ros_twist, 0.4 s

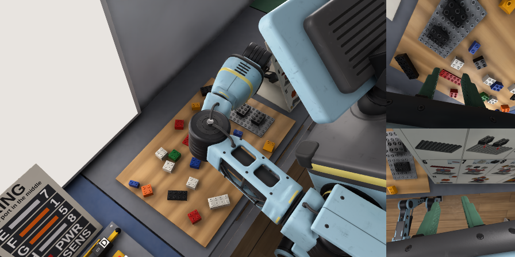R 363 -298 937, 0 0 -100, 16 -99 0, 41. L 502 -74 857, 21 11 -97, -44 90 1, 42. Base. Camera 153 535 1741, 37 -41 -83, -79 -61 -6

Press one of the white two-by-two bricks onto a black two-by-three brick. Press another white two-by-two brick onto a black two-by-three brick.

right_twist: {linear: {x: 0.050, y: 0.081, z: 0.023}, angular: {x: 0.01, y: -0.07, z: 0.00}}
right_gripper: {position: 0.041}
left_twist: {linear: {x: 0.035, y: 0.147, z: -0.025}, angular: {x: -0.07, y: 0.08, z: 0.66}}
left_gripper: {position: 0.042}
cmd_vel: {linear: {x: 0.000, y: 0.000}, angular: {z: 0.000}}
